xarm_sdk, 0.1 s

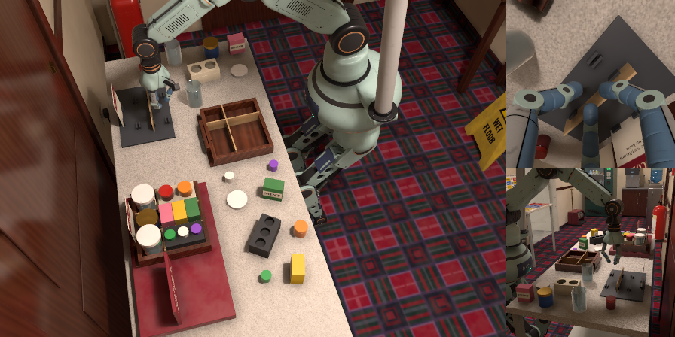R 571 -27 100, -1 0 -100, 98 20 -1, 21, tips 0 -19 147, 16 10 146, -15 9 147. Base. Camera 502 1058 1260, -12 -54 -83, -97 23 0
arm.set_servo_cartesian([570.5, -27.1, 99.8, -179.7, 0.2, 101.5])
arm.set_gripper_position(125)
arm.move_thumb(0.0, -18.8, 146.7)
arm.move_index(15.8, 9.6, 146.2)
arm.move_middle(-15.4, 9.1, 146.7)
base.move(0.0, 0.0, 0.0)

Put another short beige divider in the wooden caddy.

arm.set_servo_cartesian([608.7, -39.9, 94.2, -180.3, 0.1, 90.9])
arm.set_gripper_position(127)
arm.move_thumb(0.0, -19.5, 146.4)
arm.move_index(15.4, 9.4, 145.9)
arm.move_middle(-14.8, 9.3, 146.1)
base.move(0.1, 0.0, 0.0)
